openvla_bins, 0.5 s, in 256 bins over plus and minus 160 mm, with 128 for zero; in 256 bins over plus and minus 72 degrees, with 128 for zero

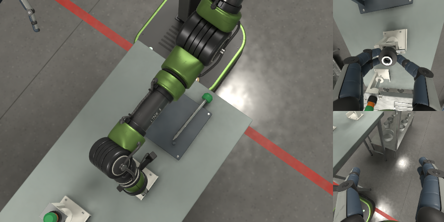R -478 -270 1253, -12 89 44, -99 -14 1, 126, tips 0 -75 146, 12 74 147, -12 74 147. L -99 178 1121, -9 9 99, 65 76 -1, 31, tips 0 25 145, 12 -24 146, -12 -23 146. Base. Camera 1309, 0 -21 -98

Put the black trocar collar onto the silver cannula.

128 128 128 128 128 128 255 128 128 128 128 128 128 128 128 128 127 128 128 128 146 212 33 128 137 131 128 121 130 128 121 130 128 128 128
